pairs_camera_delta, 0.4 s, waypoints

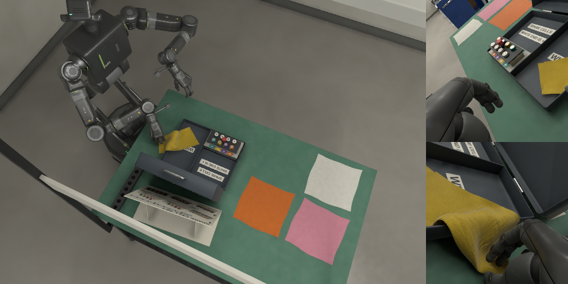R -292 -20 1965, 4 47 88, 33 83 -46, 12, tips 15 32 125, 24 57 126, 6 60 126, -10 40 66, -21 39 60. L -166 -275 1905, -2 51 86, -81 -51 28, 53, tips 15 -13 124, 24 -80 126, 6 -80 125, -10 -40 66, -21 -39 60. Base. Camera 2564, -1 -45 -90

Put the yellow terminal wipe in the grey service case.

R: position x=+1 y=+3 z=+0 rotation rx=+0.0 ry=-0.1 rz=+0.0 grip=-12 thumb thumb_x=+0 thumb_y=+8 thumb_z=-1 index index_x=-1 index_y=-9 index_z=-1 middle middle_x=+0 middle_y=-8 middle_z=+0 ring ring_x=+0 ring_y=+0 ring_z=+0 little little_x=+0 little_y=+0 little_z=+0 | L: position x=+0 y=+1 z=+0 rotation rx=+0.0 ry=-0.2 rz=-0.5 grip=+1 thumb thumb_x=+0 thumb_y=+0 thumb_z=+0 index index_x=+0 index_y=+0 index_z=+0 ring ring_x=+0 ring_y=+0 ring_z=+0 little little_x=+0 little_y=+0 little_z=+0
